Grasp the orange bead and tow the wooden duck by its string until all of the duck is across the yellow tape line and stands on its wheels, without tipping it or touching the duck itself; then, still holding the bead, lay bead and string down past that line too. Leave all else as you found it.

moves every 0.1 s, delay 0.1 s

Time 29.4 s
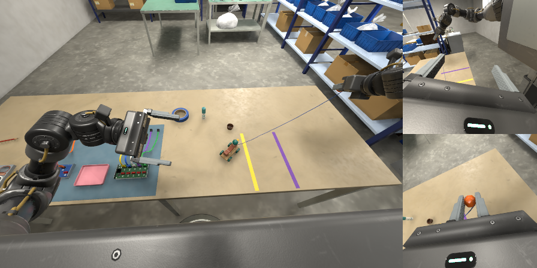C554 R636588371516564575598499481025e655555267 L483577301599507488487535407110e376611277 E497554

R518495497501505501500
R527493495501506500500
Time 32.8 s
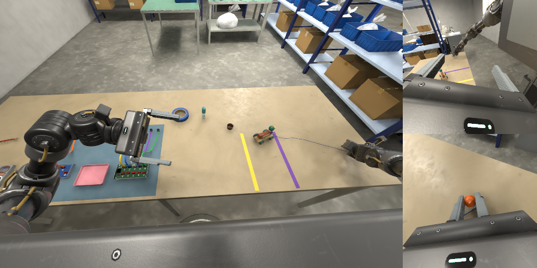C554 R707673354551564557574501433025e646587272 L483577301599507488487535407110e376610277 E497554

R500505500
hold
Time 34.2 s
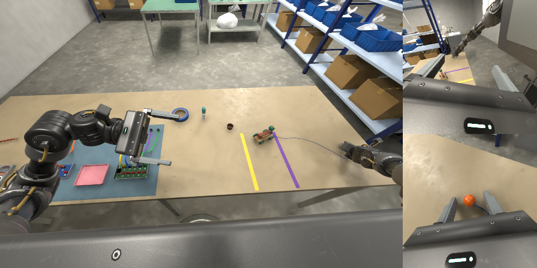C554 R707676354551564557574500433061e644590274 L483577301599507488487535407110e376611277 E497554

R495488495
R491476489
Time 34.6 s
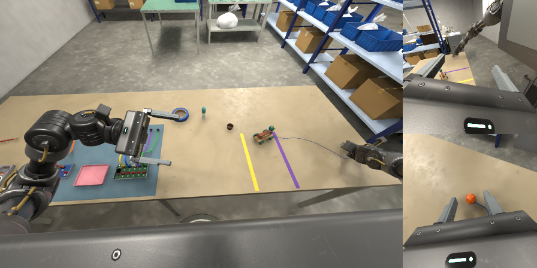C554 R704669351552564557574500433061e648584269 L483577301599507488487535407110e375611277 E497554

R485455484
R487461487
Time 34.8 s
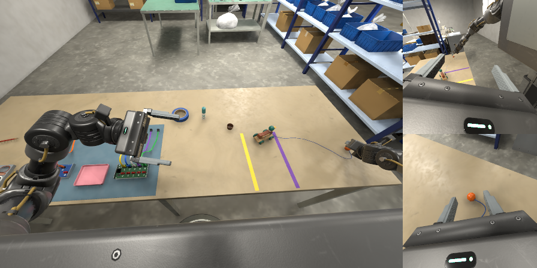C554 R701660348552564557574500433061e653575264 L483577301599507488487535407110e376611277 E497554

R491470491
R494481494
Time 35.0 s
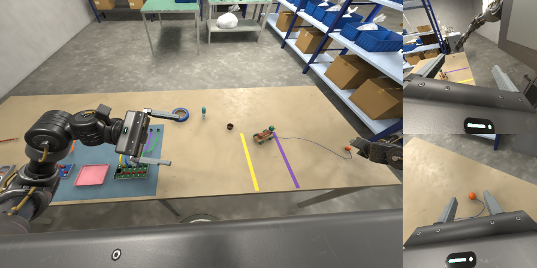C554 R699653345552564557574500433061e656567259 L483577301599507488487535407110e376611277 E497554

R498491497
hold
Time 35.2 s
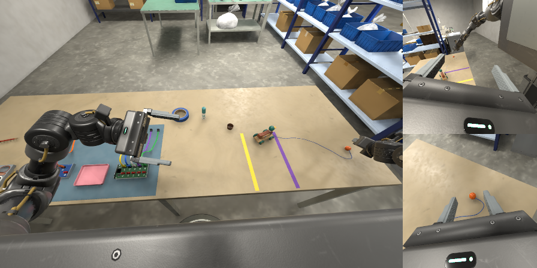C554 R698650344552564557574500433061e657563256 L483577301599507488487535407110e376611277 E497554

hold
hold
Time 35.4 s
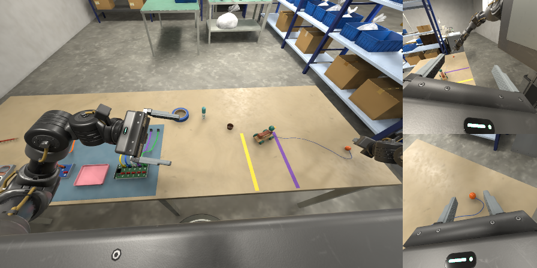C554 R698649344551564557574500433061e657562256 L483577301599507488487535407110e376611277 E497554

hold
hold
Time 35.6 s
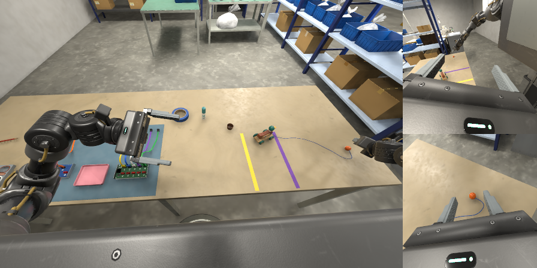C554 R698649344551564557574500433061e657562256 L483577301599507488487535407110e376611277 E497554

hold
hold
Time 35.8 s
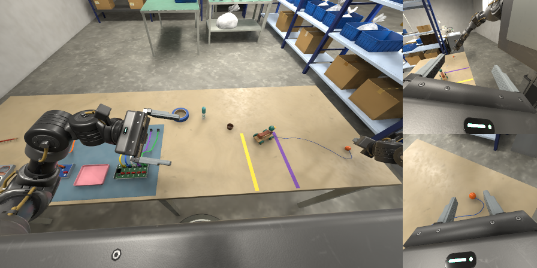C554 R698649344551564557574500433061e657562256 L483577301599507488487535407110e376611277 E497554

hold
hold
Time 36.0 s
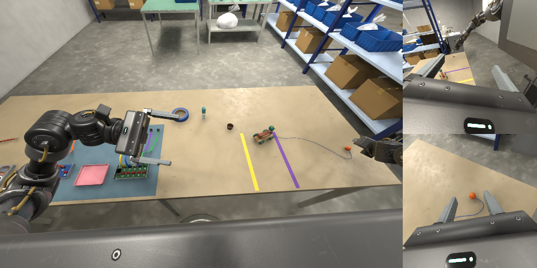C554 R698649344551564557574500433061e657562256 L483577301599507488487535407110e376611277 E497554

done
